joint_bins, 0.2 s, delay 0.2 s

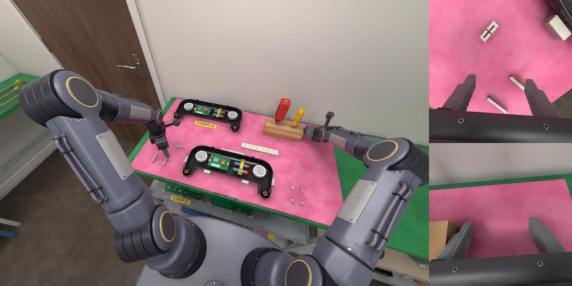R joints 14 61 2 64 -37 9 11, 756 -314 47, 71 1 -71, 1 -100 0, 79. L joints 26 28 2 104 -29 43 -56, 417 384 64, 0 0 -100, -78 -62 0, 69. Torso joints 530. Base. Camera 45 21 716, 58 17 -80, 29 -96 0

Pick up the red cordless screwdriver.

129 127 129 129 128 128 127 184 128 128 128 128 128 128 128 161 128 128 128 128
